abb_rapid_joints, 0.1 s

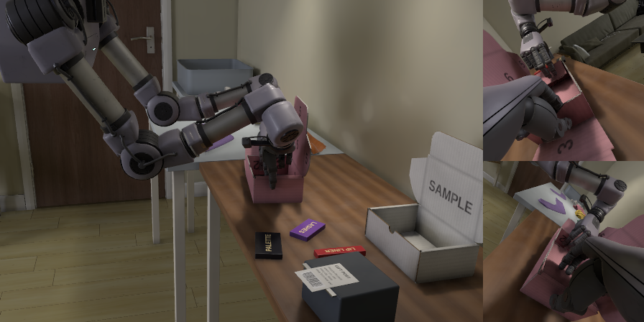R joints 26 -8 93 39 -106 -69, 527 -79 62, 7 15 -99, 5 99 15, 45, tips 15 17 124, 23 77 125, 5 76 125, -11 40 66, -27 38 59. L joints 32 -3 77 48 -106 -69, 531 97 32, -12 -20 -97, -4 98 -19, 0, tips 17 -42 122, 21 -53 126, 5 -54 127, -12 -43 56, -26 -32 62. Torso joints 408. Base. Camera 323 -1243 508, 10 94 -32, 99 -10 3
T_ROB_R: MoveAbsJ [25.8,-8.3,92.9,39.4,-105.5,-69.5], vmax, fine, tool0;
T_ROB_R: g_MoveTo 44.5;
T_ROB_R: Set_thumb [14.8,17.1,124.2];
T_ROB_R: Set_index [23.2,76.8,125.2];
T_ROB_R: Set_middle [5.0,76.3,125.1];
T_ROB_R: Set_ring [-11.3,40.3,66.1];
T_ROB_R: Set_little [-27.1,37.7,59.3];
T_ROB_L: MoveAbsJ [32.0,-3.3,76.6,48.1,-106.0,-69.1], vmax, fine, tool0;
T_ROB_L: g_MoveTo 0.0;
T_ROB_L: Set_thumb [16.7,-41.9,122.0];
T_ROB_L: Set_index [20.9,-53.2,126.4];
T_ROB_L: Set_middle [5.0,-53.7,126.5];
T_ROB_L: Set_ring [-11.8,-43.4,55.6];
T_ROB_L: Set_little [-25.8,-31.8,61.6];
Set_torso [408.5];
Set_base [0.0,0.0,0.0];

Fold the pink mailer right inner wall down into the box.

T_ROB_R: MoveAbsJ [24.1,-8.8,94.1,37.4,-104.0,-72.2], vmax, fine, tool0;
T_ROB_R: g_MoveTo 38.9;
T_ROB_R: Set_thumb [14.8,21.1,124.2];
T_ROB_R: Set_index [23.2,71.8,125.2];
T_ROB_R: Set_middle [5.0,77.3,125.0];
T_ROB_R: Set_ring [-11.6,40.7,65.7];
T_ROB_L: MoveAbsJ [31.9,-3.5,75.2,47.7,-105.5,-69.3], vmax, fine, tool0;
T_ROB_L: Set_thumb [20.3,-66.6,109.5];
T_ROB_L: Set_index [19.8,-40.0,120.8];
T_ROB_L: Set_middle [5.0,-39.4,118.2];
T_ROB_L: Set_ring [-11.7,-43.5,55.6];
T_ROB_L: Set_little [-26.2,-32.5,62.8];
